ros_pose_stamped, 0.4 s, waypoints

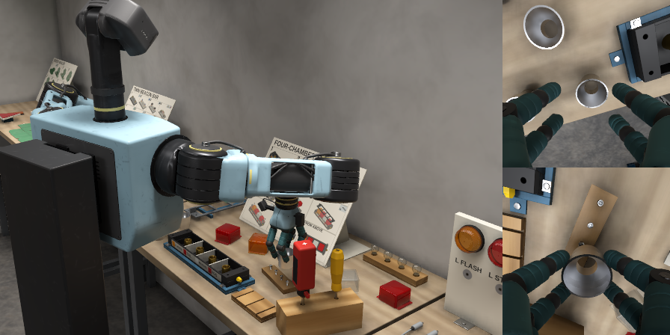R 470 -141 956, 0 0 -100, 100 -2 0, 31, tips 19 -23 131, 19 24 131, -19 25 131, -19 -23 130. L 467 338 966, -1 0 -100, -57 -82 0, 49, tips 19 33 131, 19 -32 131, -19 -32 131, -19 32 131. Base. Camera -641 -935 1666, 73 60 -33, 63 -77 -1
right_pose: {position: {x: 0.4705, y: -0.1406, z: 0.9562}, orientation: {x: 0.714, y: 0.700, z: 0.002, w: 0.001}}
right_gripper: {position: 0.0313}
right_thumb: {thumb_x: 0.0189, thumb_y: -0.0232, thumb_z: 0.1306}
right_index: {index_x: 0.0186, index_y: 0.0244, index_z: 0.1305}
right_middle: {middle_x: -0.0186, middle_y: 0.0246, middle_z: 0.1308}
right_ring: {ring_x: -0.0186, ring_y: -0.0230, ring_z: 0.1305}
left_pose: {position: {x: 0.4671, y: 0.3377, z: 0.9658}, orientation: {x: -0.954, y: 0.299, z: 0.003, w: 0.001}}
left_gripper: {position: 0.0486}
left_thumb: {thumb_x: 0.0186, thumb_y: 0.0325, thumb_z: 0.1309}
left_index: {index_x: 0.0186, index_y: -0.0322, index_z: 0.1311}
left_middle: {middle_x: -0.0186, middle_y: -0.0323, middle_z: 0.1310}
left_ring: {ring_x: -0.0186, ring_y: 0.0321, ring_z: 0.1312}
base: {forward: 0.0000, left: 0.0000, turn_left: 0.000}

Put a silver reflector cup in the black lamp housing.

right_pose: {position: {x: 0.4139, y: -0.0358, z: 0.9585}, orientation: {x: 0.771, y: 0.637, z: -0.001, w: -0.003}}
right_gripper: {position: 0.0161}
right_thumb: {thumb_x: 0.0190, thumb_y: -0.0125, thumb_z: 0.1278}
right_index: {index_x: 0.0186, index_y: 0.0096, index_z: 0.1266}
right_middle: {middle_x: -0.0186, middle_y: 0.0087, middle_z: 0.1258}
right_ring: {ring_x: -0.0186, ring_y: -0.0085, ring_z: 0.1258}
left_pose: {position: {x: 0.4673, y: 0.3378, z: 0.9657}, orientation: {x: -0.954, y: 0.299, z: 0.003, w: 0.001}}
left_gripper: {position: 0.0488}
left_thumb: {thumb_x: 0.0186, thumb_y: 0.0327, thumb_z: 0.1310}
left_index: {index_x: 0.0186, index_y: -0.0323, index_z: 0.1310}
left_middle: {middle_x: -0.0186, middle_y: -0.0323, middle_z: 0.1309}
left_ring: {ring_x: -0.0186, ring_y: 0.0319, ring_z: 0.1310}
